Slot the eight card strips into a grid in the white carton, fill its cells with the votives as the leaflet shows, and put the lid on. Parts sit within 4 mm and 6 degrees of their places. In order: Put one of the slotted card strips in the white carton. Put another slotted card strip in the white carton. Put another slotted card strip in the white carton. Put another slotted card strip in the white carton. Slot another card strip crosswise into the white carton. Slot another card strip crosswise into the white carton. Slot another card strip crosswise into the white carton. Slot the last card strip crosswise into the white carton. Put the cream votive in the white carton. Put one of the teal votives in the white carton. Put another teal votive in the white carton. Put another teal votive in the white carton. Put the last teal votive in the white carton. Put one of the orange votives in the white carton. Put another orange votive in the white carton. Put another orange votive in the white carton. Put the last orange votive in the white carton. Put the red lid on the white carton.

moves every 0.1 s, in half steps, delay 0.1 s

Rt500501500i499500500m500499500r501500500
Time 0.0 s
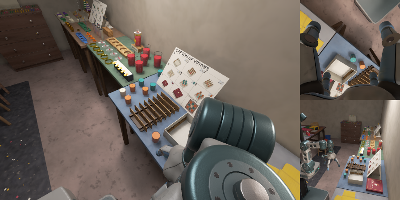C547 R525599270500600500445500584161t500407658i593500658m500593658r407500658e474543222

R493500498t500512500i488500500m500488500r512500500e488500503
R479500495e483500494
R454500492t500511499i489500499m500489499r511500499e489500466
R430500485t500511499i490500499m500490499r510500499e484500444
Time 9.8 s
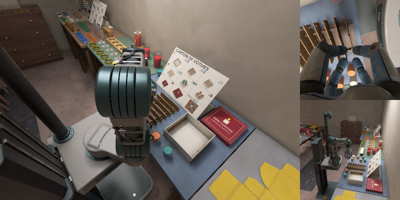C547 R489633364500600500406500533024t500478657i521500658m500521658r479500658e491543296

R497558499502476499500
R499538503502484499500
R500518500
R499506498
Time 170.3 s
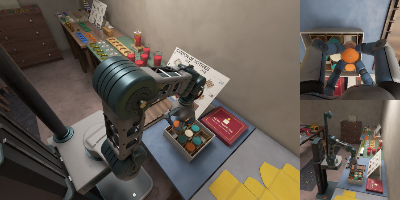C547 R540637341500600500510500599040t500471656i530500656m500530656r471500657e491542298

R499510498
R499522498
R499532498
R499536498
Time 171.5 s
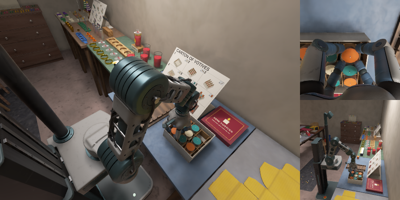C547 R540655341500600500510500599040t500471656i530500656m500530656r471500657e497545303

Ri485499494r514499494
hold
Rt500506498i489499496m500489496r511499496
Rt500502500i496500499m500496499r504500499
Rt500499500i501500500m500501500r499500500
Rt500497500i503500500m500503500r497500500
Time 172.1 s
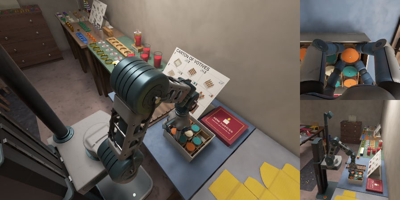C547 R540655341500600500510500599042t500470657i531500657m500530657r470500657e497545303

Ri503500500m500503500
hold
Rt500499500i501500500r498500500
Rt500498500i501500500m500501500r497500500
Rt500498500i502500500m500502500
R500496500t500498501
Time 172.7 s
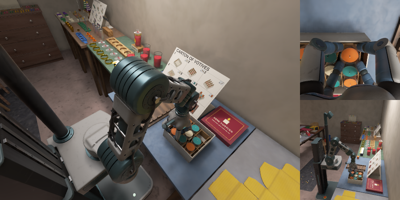C547 R540655341500600500510500599049t500466657i534500657m500534657r466500657e497545303

R500494500i501500501m500502501
R500490500r499500501
R500488500
R500482500r499500500
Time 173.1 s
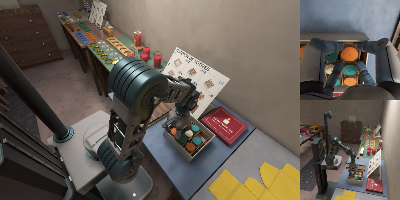C547 R540653341500600500510500599053t500464658i535500658m500536658r464500657e496545303

R498474501
R495462509i501500500
R486456519
R471468541
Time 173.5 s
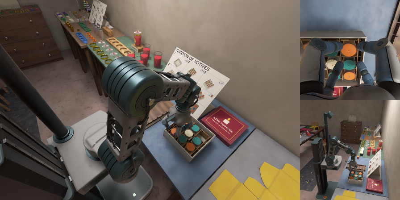C547 R539647342501600500510500599053t500465658i536500658m500536658r464500657e494544301

R455486561
R444496576
R437498581501500502500
R435500581
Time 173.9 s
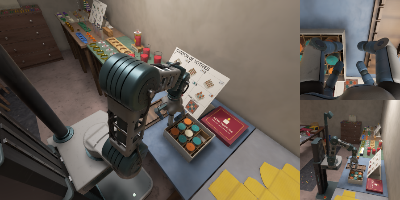C547 R529644355501600500511500599053t500465658i536500658m500536658r464500657e493543303

R436502583
R438500583
R438500583
R436500583
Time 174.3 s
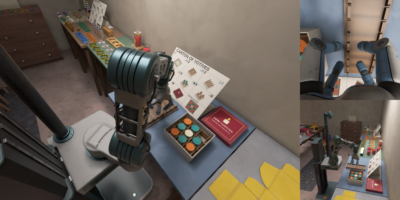C547 R516644373500600500511500599053t500465658i536500658m500536658r464500657e494544312

R436500583
R438500583
R438500583e493516565
R436500583e490518566
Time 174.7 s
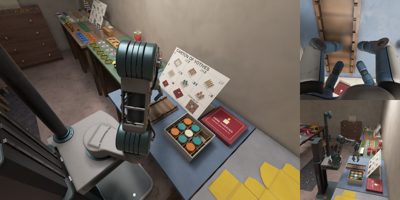C547 R503644391500600500511500599053t500465658i536500658m500536658r464500657e495545326

R436500583e487520572
R439500584
R438500583
R437500581
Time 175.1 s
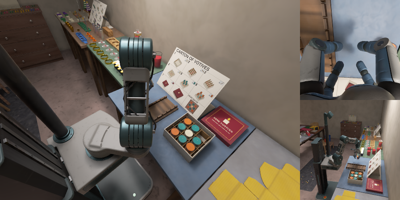C547 R490644409500600500511500599053t500465658i536500658m500536658r464500657e493549341

R438500583
R442502577
R449504567
R464508546
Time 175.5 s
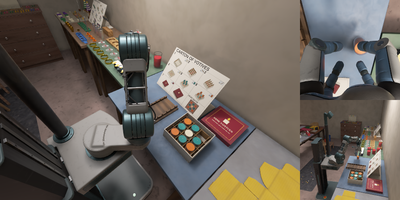C547 R478644426500600499511501599053t500465658i536500658m500536658r464500657e488553358

R479508528
R492504512
hold
R500500500
